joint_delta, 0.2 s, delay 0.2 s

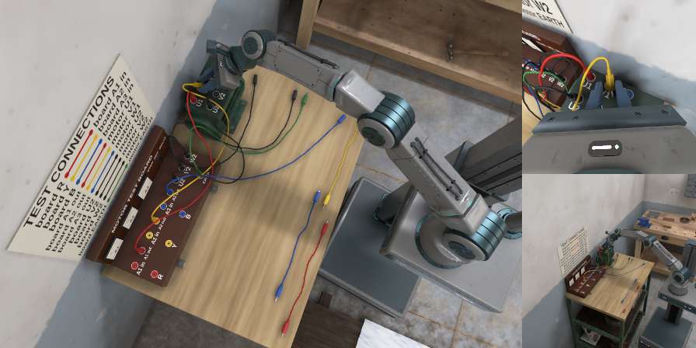R joints 101 56 2 48 39 50 -66, 37 -801 178, 42 -56 -71, -80 -60 1, 23. Torso joints 497. Base. Camera 440 -411 1171, -25 -12 -96, -49 87 2

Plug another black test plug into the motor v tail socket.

R511460497530494523499500
